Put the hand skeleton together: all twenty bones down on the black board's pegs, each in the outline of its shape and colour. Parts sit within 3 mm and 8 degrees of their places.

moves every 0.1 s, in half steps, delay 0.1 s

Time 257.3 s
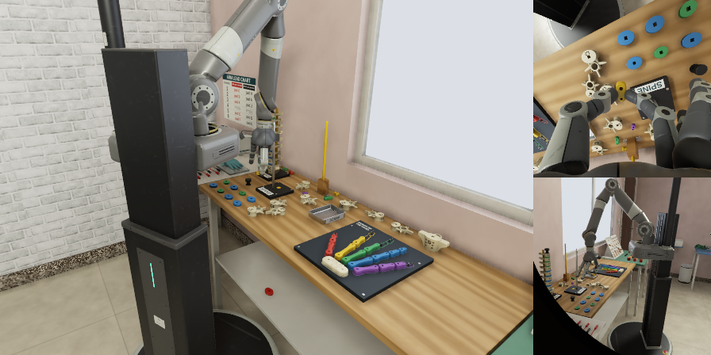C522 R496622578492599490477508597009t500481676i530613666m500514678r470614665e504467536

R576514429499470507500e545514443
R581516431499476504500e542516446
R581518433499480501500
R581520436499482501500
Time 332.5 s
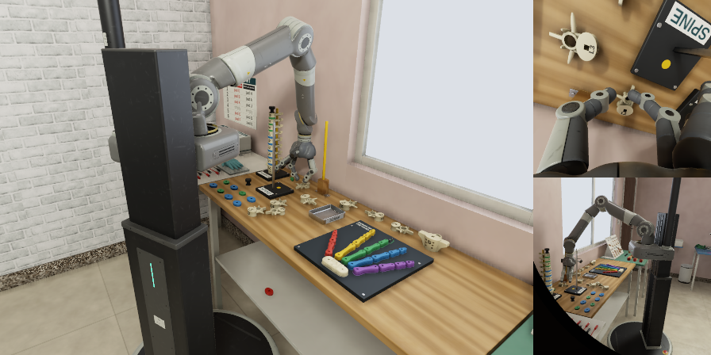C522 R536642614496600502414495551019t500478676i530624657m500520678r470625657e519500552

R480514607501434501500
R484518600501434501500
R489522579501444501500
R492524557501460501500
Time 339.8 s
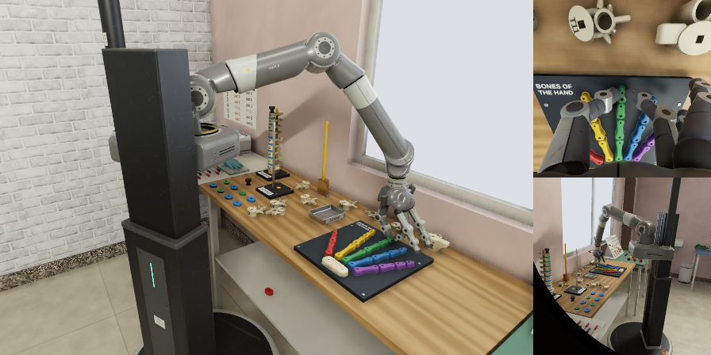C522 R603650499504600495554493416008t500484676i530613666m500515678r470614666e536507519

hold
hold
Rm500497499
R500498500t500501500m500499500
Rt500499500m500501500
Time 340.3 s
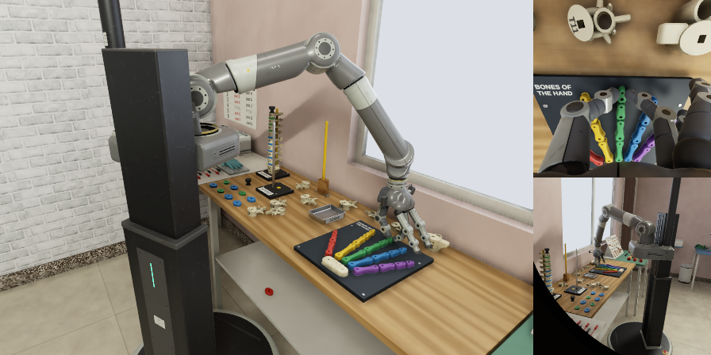C522 R603650499504600495554493416008t500484676i530613666m500515678r470614666e536507519

R500494500
R499482501t500498500m500502500
R499466501t500497500m500503500
R499438499t500491500i500503498m500508500r500502498
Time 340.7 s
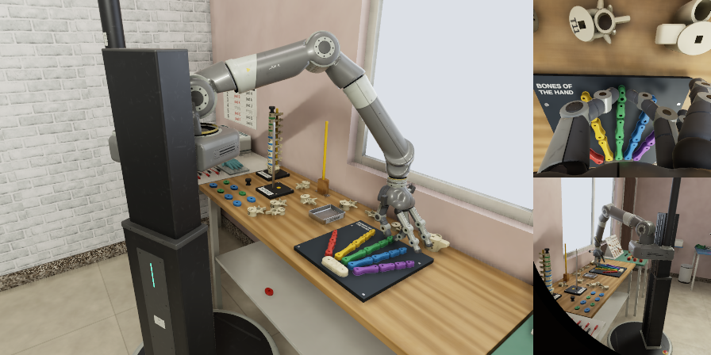C522 R603648499504600495554493416011t500482676i530613666m500516678r470614666e535504519

R499412499501500501500t500484500i500507495m500515500r500506495
R500396500503500503500t500478500i500509493m500522500r500508493
R501398499504500504500i500508494r500508494e472436486
R501418499506500506500i500505495r500505496
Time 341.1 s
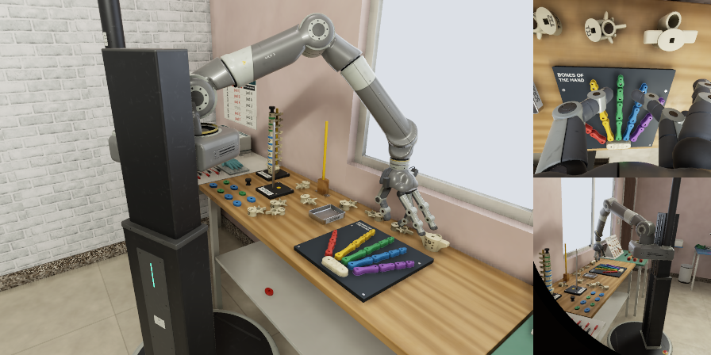C522 R603628499504600496554495416045t500465677i530620661m500534678r470620661e529490518

R501444499506500506500i500503497r500503498
R500474500504500504500r500501499
hold
R500504500
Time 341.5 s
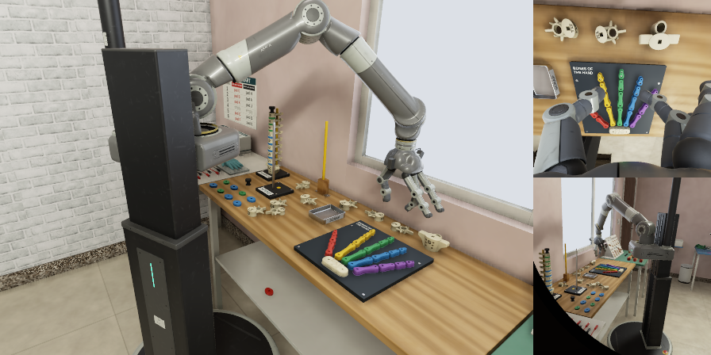C522 R603618499501600500554499416059t500458676i530624657m500541678r470624657e528486516

R500506500501500501500
hold
hold
hold
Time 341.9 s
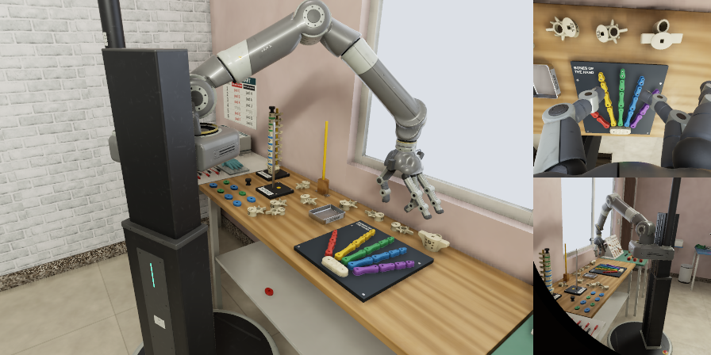C522 R603619499500600500554500416060t500458676i530624657m500541678r470624657e528487516

hold
hold
hold
R500500500
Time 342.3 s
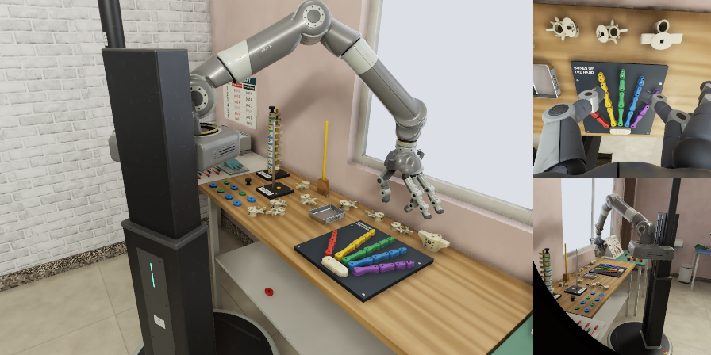C522 R603619499500600500554500416060t500458676i530624657m500541678r470624657e528487516

hold
hold
hold
hold
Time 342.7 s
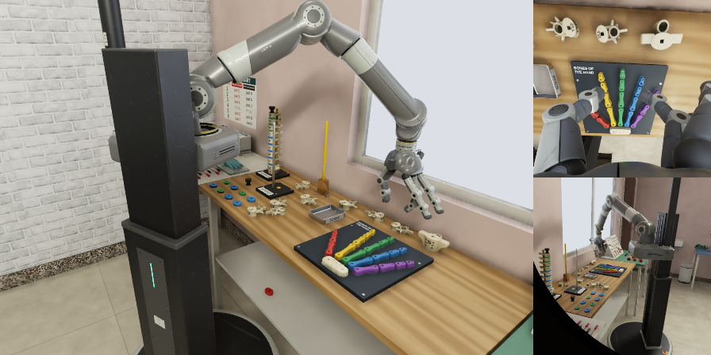C522 R603619499500600500554500416060t500458676i530624657m500541678r470624657e528487516

done
